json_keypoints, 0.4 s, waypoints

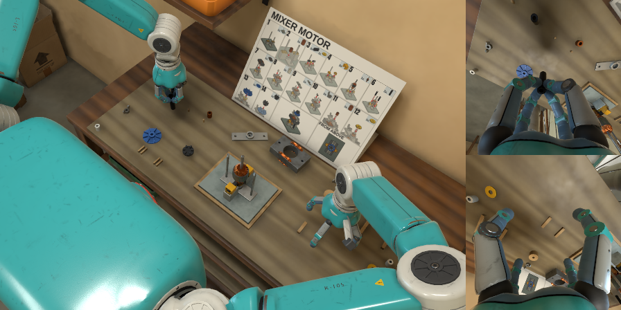R 436 -308 121, 1 0 -100, 9 100 0, 114, tips 0 -64 123, 64 0 123, 0 64 123, -64 0 123. L 449 214 155, 1 0 -100, 99 -15 1, 8, tips 0 9 122, 12 0 123, 0 -12 123, -9 0 123. Base. Camera -55 -352 1034, 45 31 -84, 64 -77 6
{"right": {"points": [435.3, -307.5, 240.7, 429.8, -374.6, 120.8, 442.5, -240.8, 120.7], "thumb": [0.0, -64.0, 123.1], "index": [63.5, 0.0, 123.1], "middle": [0.0, 63.8, 123.5], "ring": [-63.8, 0.0, 123.0]}, "left": {"points": [448.0, 214.5, 274.7, 463.0, 212.2, 154.9, 435.7, 216.5, 154.6], "thumb": [0.0, 9.2, 121.8], "index": [12.5, 0.0, 122.6], "middle": [0.0, -11.9, 122.6], "ring": [-8.7, 0.0, 122.6]}, "base": [0.0, 0.0, 0.000]}

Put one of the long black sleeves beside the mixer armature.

{"right": {"points": [435.2, -307.7, 240.7, 429.7, -374.8, 120.7, 442.4, -240.8, 120.7], "thumb": [0.0, -63.6, 123.0], "index": [63.9, 0.0, 123.5], "middle": [0.0, 64.2, 123.4], "ring": [-63.4, 0.0, 122.9]}, "left": {"points": [405.2, 111.0, 320.1, 415.3, 113.9, 200.1, 396.2, 107.8, 200.0], "thumb": [1.0, -0.2, 116.9], "index": [-8.5, -2.0, 109.6], "middle": [3.0, 8.0, 109.8], "ring": [6.3, -2.0, 112.6]}}
